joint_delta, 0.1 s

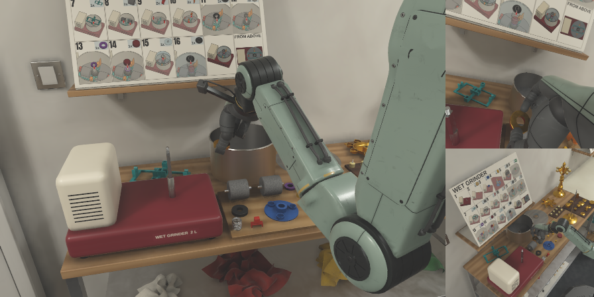R joints 33 0 126 -9 -83 40, 497 -269 212, 33 8 -94, 36 -93 4, 21, tips 23 28 129, 23 83 130, 8 54 76, -14 52 68. Torso joints 789. Base. Camera 115 381 562, 45 -78 -43, -87 -49 -3

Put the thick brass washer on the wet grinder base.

R446536479500488513485t500506497i501493497m500500501r500500500 B500500500
